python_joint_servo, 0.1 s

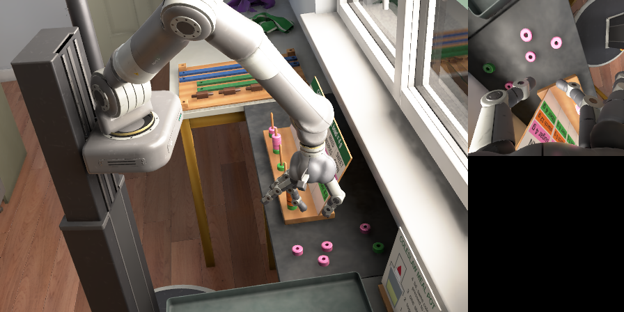R joints 40 45 38 119 -60 39 -136, 515 -59 105, -1 1 -100, -94 35 1, 40, tips 0 -32 176, 30 125 157, 0 31 178, -30 125 157. Torso joints 878. Camera 531 -1227 1083, -14 81 -56, 99 10 -11
arm.servo_j([0.695, 0.787, 0.655, 2.074, -1.052, 0.684, -2.372])
arm.gripper.move(0.040)
arm.move_thumb(0.000, -0.032, 0.176)
arm.move_index(0.030, 0.125, 0.157)
arm.move_middle(0.000, 0.031, 0.178)
arm.move_ring(-0.030, 0.125, 0.157)
torso.move(0.878)

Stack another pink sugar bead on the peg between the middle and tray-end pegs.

arm.servo_j([0.700, 0.875, 0.611, 1.993, -1.111, 0.673, -2.402])
arm.move_thumb(0.000, -0.033, 0.176)
arm.move_index(0.030, 0.124, 0.157)
